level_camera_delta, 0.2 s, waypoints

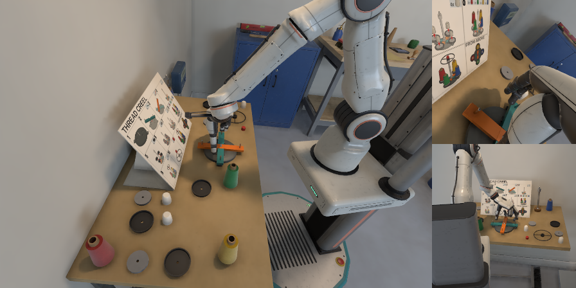R 35 602 714, 7 100 0, -6 1 100, 124, tips 24 -10 177, 28 146 177, 8 125 178, -14 57 94, -30 56 84. Base. Camera 666, 5 66 75, 100 -8 0

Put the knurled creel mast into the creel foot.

R500500500500500500512t497494498i505503499m501524500r500500500l500500500 B500500500
